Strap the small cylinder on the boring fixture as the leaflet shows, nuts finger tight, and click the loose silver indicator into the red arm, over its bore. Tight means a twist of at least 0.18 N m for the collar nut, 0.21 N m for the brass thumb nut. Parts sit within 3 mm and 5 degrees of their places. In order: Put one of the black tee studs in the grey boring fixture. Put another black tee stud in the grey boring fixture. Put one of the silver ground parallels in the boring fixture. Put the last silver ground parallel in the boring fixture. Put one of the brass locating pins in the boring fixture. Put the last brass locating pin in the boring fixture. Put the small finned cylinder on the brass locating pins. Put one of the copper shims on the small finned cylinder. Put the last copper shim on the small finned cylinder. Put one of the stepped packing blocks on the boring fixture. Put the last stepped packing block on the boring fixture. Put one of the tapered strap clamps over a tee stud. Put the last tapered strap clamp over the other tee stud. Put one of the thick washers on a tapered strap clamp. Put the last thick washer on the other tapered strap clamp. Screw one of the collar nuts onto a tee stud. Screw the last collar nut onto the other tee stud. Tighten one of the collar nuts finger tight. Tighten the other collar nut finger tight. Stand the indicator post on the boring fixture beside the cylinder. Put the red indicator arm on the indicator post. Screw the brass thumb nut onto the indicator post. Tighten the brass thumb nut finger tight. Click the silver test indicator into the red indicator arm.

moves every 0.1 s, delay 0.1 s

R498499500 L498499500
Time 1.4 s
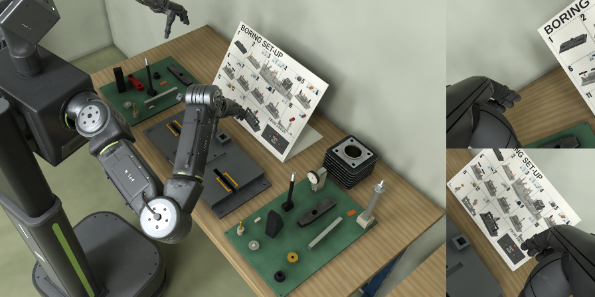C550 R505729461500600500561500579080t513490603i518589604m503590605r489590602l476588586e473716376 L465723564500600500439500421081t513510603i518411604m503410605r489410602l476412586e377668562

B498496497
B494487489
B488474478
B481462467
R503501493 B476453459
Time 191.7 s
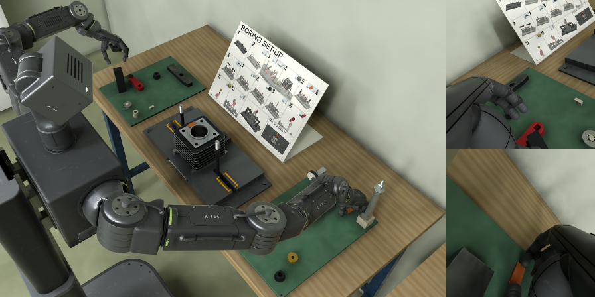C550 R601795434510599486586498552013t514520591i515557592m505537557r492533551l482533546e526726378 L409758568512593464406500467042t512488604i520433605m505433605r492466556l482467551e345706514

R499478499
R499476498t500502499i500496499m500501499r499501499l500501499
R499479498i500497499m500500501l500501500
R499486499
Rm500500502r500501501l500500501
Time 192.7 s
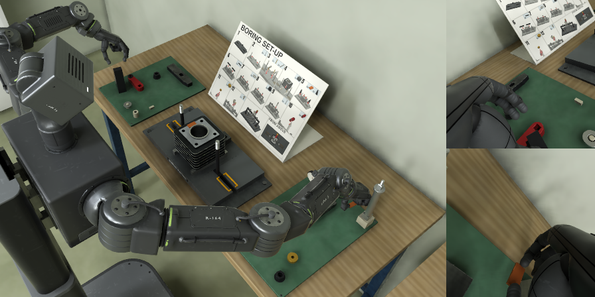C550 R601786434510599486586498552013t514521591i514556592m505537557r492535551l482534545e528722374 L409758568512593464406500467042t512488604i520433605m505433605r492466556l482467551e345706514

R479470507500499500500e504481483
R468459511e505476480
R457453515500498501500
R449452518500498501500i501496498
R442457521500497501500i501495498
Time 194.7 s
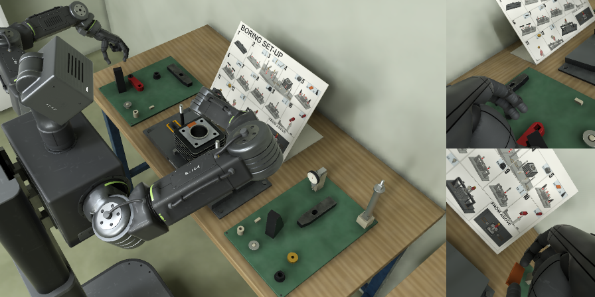C550 R511746469512598488579498561013t515521591i514557592m505537555r492536549l482535544e517672396 L409758568512593464406500467042t512488604i520433605m505433605r492466556l482467551e345705514

R441524521500498500500e469500552
R451534518500498501500e477515547
R466536512
R479532506
R490521502
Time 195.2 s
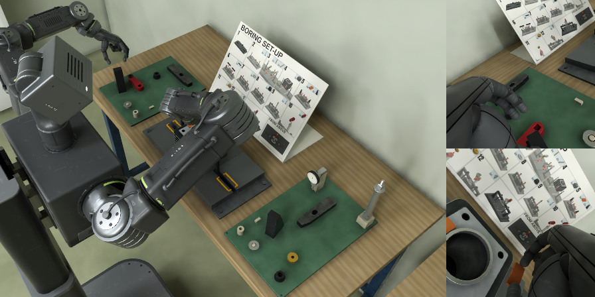C550 R493758476512598487578499562013t515521591i514557592m505537555r492536549l482535544e508675413 L409758568512593464406500467042t512488604i520433605m505433605r492466556l482467551e345705514

Rt499502499
R498504499t499501499i501496498
Rm500500501r500499501l501499501
Rm500500502
hold
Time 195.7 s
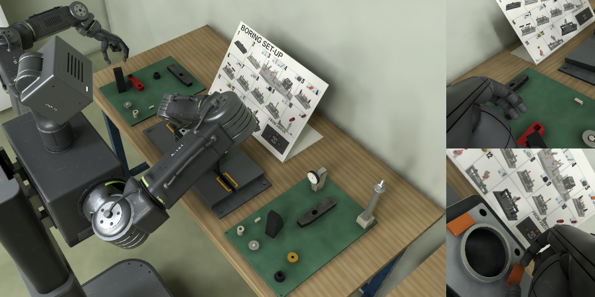C550 R492761476512599488578499563014t514520591i515556592m505537556r492535550l482534545e507677414 L409758568512593464406500467042t512488604i520433605m505433605r492466556l482467551e345705514

hold
R501502499
R501504499500501500500
R501506500500502500500
R501506500
R500505499
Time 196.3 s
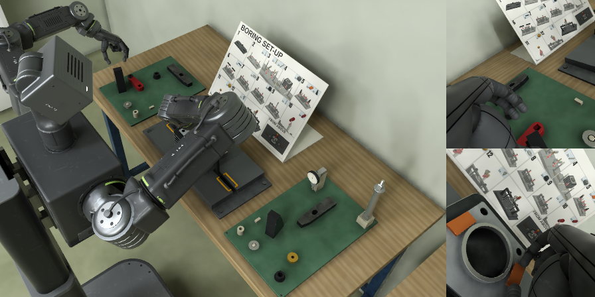C550 R492762476511599487579499562014t514520591i515556592m505537557r492535550l482534545e507678415 L409758568512593464406500467042t512488604i520433605m505433605r492466556l482467551e345705514

R500504499
hold
hold
hold
R500500499
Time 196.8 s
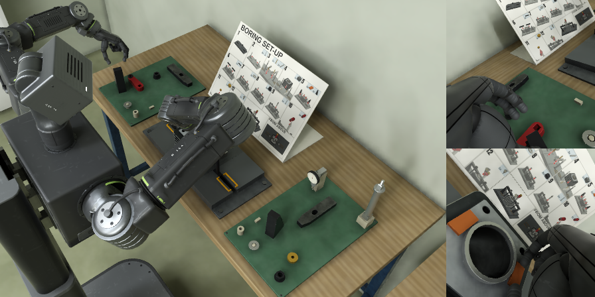C550 R492763476511599487579499561014t514520591i515556591m505537557r492535550l482534545e507679416 L409758568512593464406500467042t512488604i520433605m505433605r492466556l482467551e345705514

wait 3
Rr500500501 L499504498
R500501498500499500500t500501500i500499500r500500501 L498511498500499500500
R500500498t500499500i500501500r500500499 L497521498500497500500
Rr500500499 L497528498500496500500
R500499498t500497500i500502500 L497530498500496500500
R500497499t500497500i500503500 L498527498t500497500i500503500m500503500
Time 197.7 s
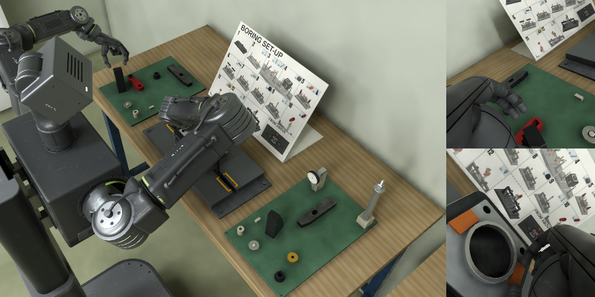C550 R492763476511599487579499562015t514520591i515557591m505537557r492535550l482534545e508679415 L408765568513593465407500464042t512488604i520433605m505433605r492466556l482467551e345706514

R500492499t500497500i500504500 L498523498t500495500i500505500m500505500
R500486499i499504500m500500501r500500502l500500501 L499518498501499500500i500505500m500505500
R500477498m500499503r500499502e494481495 L499512498t500496500i500505500m500505500
R499471498m500499504r500498503e489472494 Lt500496500i500505500m500505500
R499470498m500500504r500499503l500500501e489472494 Lt500496500i500505500m500505500
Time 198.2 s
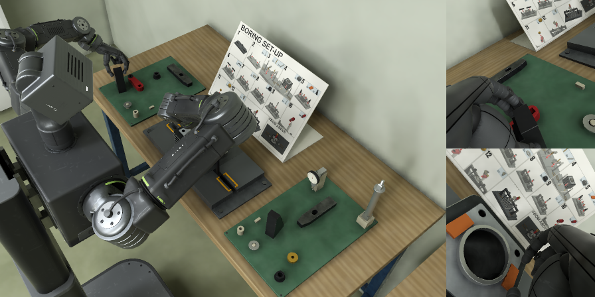C550 R493759476511599487578499562020t514516591i514562591m505537559r492534551l482534546e507674414 L408773568514593465407500462031t513483604i520440605m505439605r492466556l482467551e346707515

R499474498r500500502l500500501e492479494 Lt500496500i500505500m500505500
R500483499m500500502r500500502l500500501 Lt500495499i500503499m500503499l500500499
R500491499m500500501l500500501 Lt501484496i499508498m500508497r500500498l500500498
Rl500500501 Lt503474491i498513496m500512495
Rr500501501l500499503 Lt503472489i498515495m500514494r500500497l501500498
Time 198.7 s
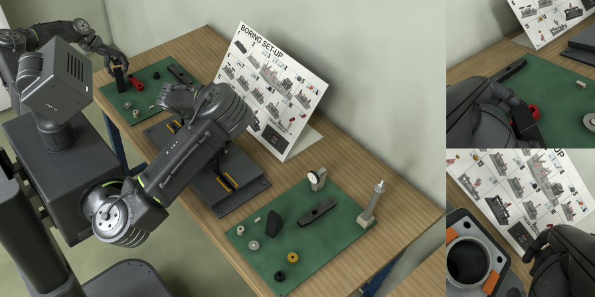C550 R492751476511599487578499562020t514516591i514562591m505536562r492533554l482534548e505668412 L408773567514593465407500462026t513480604i520442605m505442605r492466555l482467549e346707515

Lt503471489i498516495m499515494l501499498
Lr500500498
L500496498r500500498l500500498
L500492499t503472489r500500498l500500498
L500487499
L499482499r500500498l500500498
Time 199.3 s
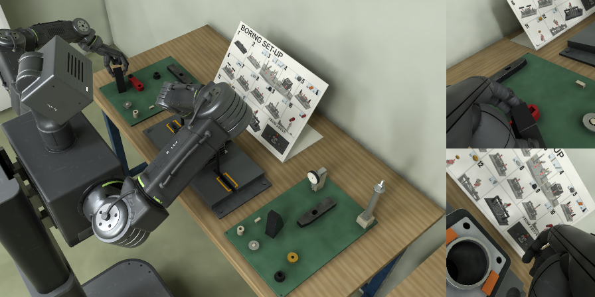C550 R492751476512598487578499562020t514516591i514562591m505537562r492534555l482533550e505668412 L408773567514593465407500462024t512479604i520442605m505442605r492466551l482467546e346707515

L500480498
L500481497
L500483498r500499498l500499499
L500488499
hold
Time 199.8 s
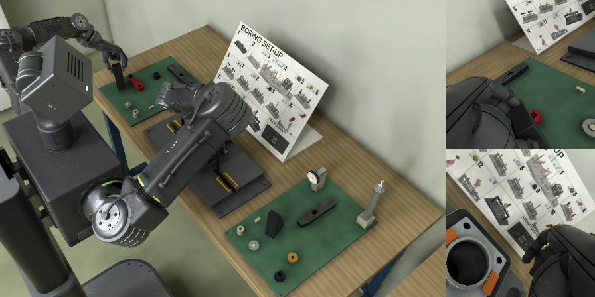C550 R492751476512598487578499562020t514516591i514562591m505537562r492534555l482533550e505668412 L408767567514593465407500462024t512479604i520443605m505442605r492466548l482466544e344706514

hold
hold
Lt505471489r499499499l500499499
hold
hold
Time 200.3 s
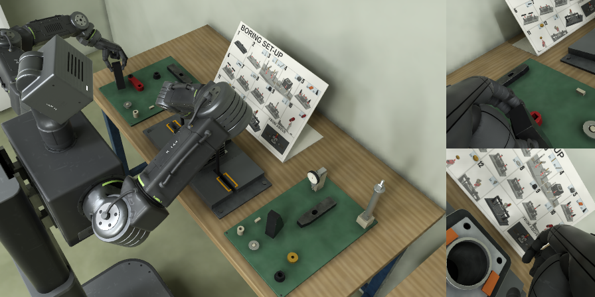C550 R492751476512598487578499562020t514516591i514562591m505537562r492534555l482533550e505668412 L408767568514593465407500462024t512479604i520443605m505442605r492465547l482465543e344706514

hold
R500499497
hold
hold
hold
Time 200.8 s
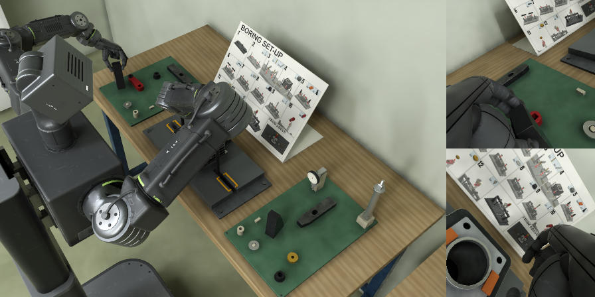C550 R492751476512598487578499562020t514516591i514562591m505537562r492534555l482533550e505668412 L408767568514593465407500462024t512479604i520443605m505442605r491464547l481465543e344706514

R500499498
L499496498
hold
R502498495t499496500i499504500 L502493498500497500500
R507496489501499500500 L506489498501492500500
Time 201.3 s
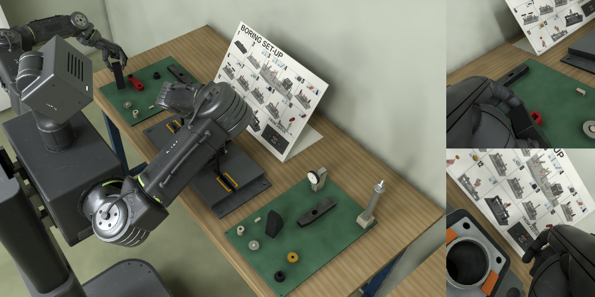C550 R492751476512598487578499562020t514516591i514562591m505537562r492534555l482533550e505668411 L408767568514593465407500462024t512479604i520443605m505442605r491464547l481465543e344706513

R516493478502497501500 L512484498501486500500
R527488465502495502500 L517481497502480501500
R535485453503493502500e527488440 L522481496502477501500
R541483446503493503500e527489428 L525483496503474501500
R543482442503492503500e525492418 L528487497503474501500
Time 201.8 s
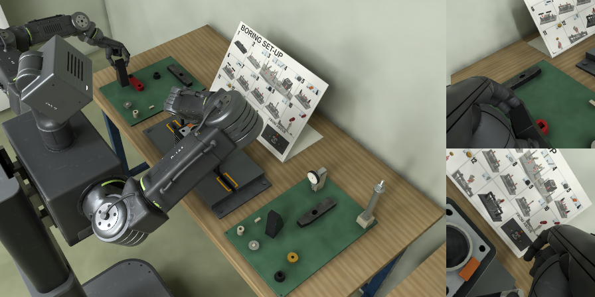C550 R501748466511599490575499566026t513512591i513566591m505537562r492534555l482533550e513665395 L413763568520593470417499444024t512479604i520443605m505443605r491464547l481465543e341704511

R544481441503492503500e522500411 L529491498503473501500
R544481441502492503500e522517404 L531494498502473500500
R544481441502492503500e519533400 L532496497502473500500
R545481441502492504500e510541401 L533497497502473500500
R545482441503492504500e501547405 L533497496502473501500
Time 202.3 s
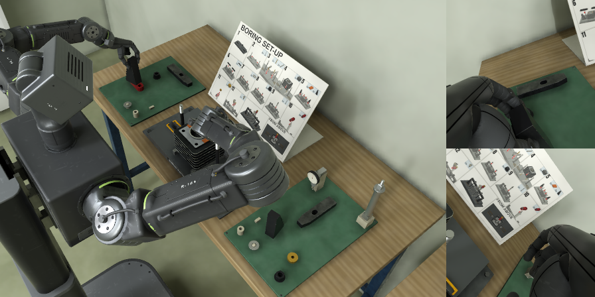C550 R520740443507600495567499575026t513512591i513566591m505537562r492534555l482533550e522671357 L426762568527594482445499416024t512479604i520443605m505443605r491464547l481465543e342704512

R545482441503492503500 L533497497502473501500
R545482441502491503500 L533497498503473502500
R545482441502491503500 L533497498503473502500
R544482442502492503500 L533497499503472502500
R539484449502493503500 L533498498502472502500
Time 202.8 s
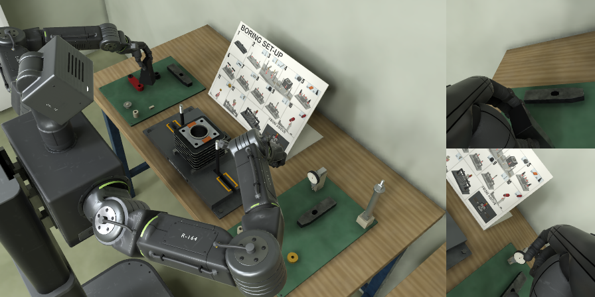C550 R536733424502600499559500581026t513512591i513566591m505537562r492534555l482533550e516688327 L438762567529595492474500403024t512479604i520443605m505443605r491464547l481465543e351707518

R530487459501494502500 L533498498502472502500
R520491472 L533500498501473502500e548511518
L531502498501473502500e550511516
R504497492500499500500 L529506498501473503500e554511514
L527511497501472503500e554510511
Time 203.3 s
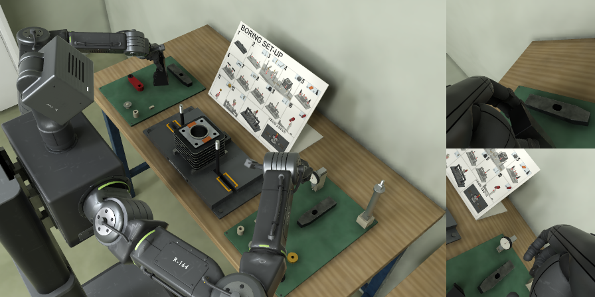C550 R546729411500600500554500584026t513512591i513566591m505537562r492534555l482533550e512694319 L450764568528596504510501400024t513479604i520443605m505443605r491464547l481465543e369712524

L523515497501475503500e553504509
L518517497500480502500e545500506
L511516498500486502500e535495504
L505512499e522496502
L501507499e513497501
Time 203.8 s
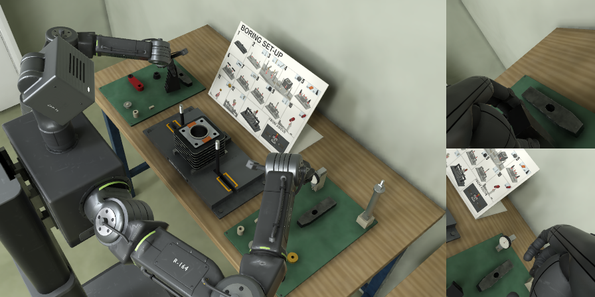C550 R546729411500600500553500585026t513512591i513566591m505537562r492534555l482533550e512694319 L458771568523597511537501407024t513479604i520443605m505443605r491464547l481465543e384712527

Le505499500
L498500498
hold
hold
hold
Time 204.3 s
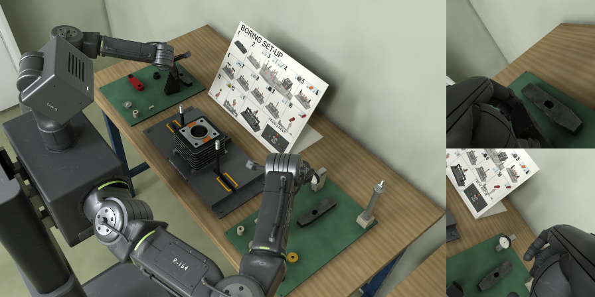C550 R546729411500600500553500585026t513512591i513566591m505537562r492534555l482533550e512694319 L459773568522597511539502408024t513479605i520443605m505443605r491464547l481465543e385712527

hold
hold
R499499500
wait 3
R498499499 L499500499500499500500t502477493i499511497m500511496
Lt500492498i500504499m500504499e505495501
Lt500501500i500499500m500499500
Lt500501500i500499500m500499500
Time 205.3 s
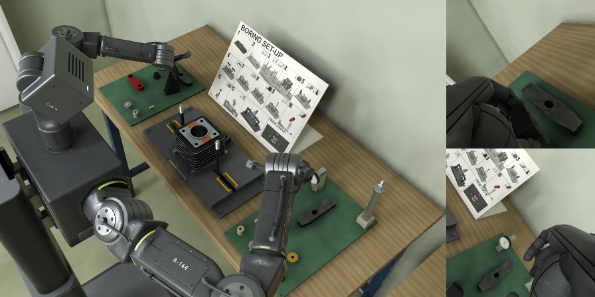C550 R546729411500600500553500585026t513512591i513566591m505537562r492534555l482533550e512694319 L459773568522597512540502408026t513480605i520442605m505442605r491464547l481465543e386711527

Lt500502500i500498500m500498500
Lt500502500i500498500m500498500
Lt500506500i500494500m500494500r500500501l500501501
L499498499t500506500i500494500m500494500r501502503l500500502
L499493500t500504500i500496500r500501505l500501503
